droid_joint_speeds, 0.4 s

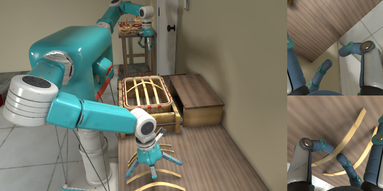R joints 77 92 -97 114 -93 52 -66, 415 -430 47, 16 5 -99, 25 -97 0, 12, tips 0 -13 112, 94 0 111, 0 13 112, -93 0 111. L joints 91 108 -76 135 -69 87 -119, 296 385 227, 0 0 -100, -97 -25 0, 21, tips 0 17 111, 96 0 109, 0 -17 111, -96 0 109. Torso joints 392. Base. Camera 467 -929 628, -14 86 -49, 99 14 -3

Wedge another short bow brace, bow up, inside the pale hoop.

[-0.01, 0.00, 0.00, 0.00, -0.01, -0.01, 0.01, 1.00, 0.000, 0.009, -0.005, -0.003, 0.000, 0.003, 0.000, -0.012, -0.009, 0.002, 0.000, 0.004, 0.00, 0.00, 0.00, 0.00, 0.00, 0.00, 0.00, 0.83, 0.000, 0.000, 0.000, 0.000, 0.000, 0.000, 0.000, 0.000, 0.000, 0.000, 0.000, 0.000, 0.000, 0.000, 0.000, 0.000]
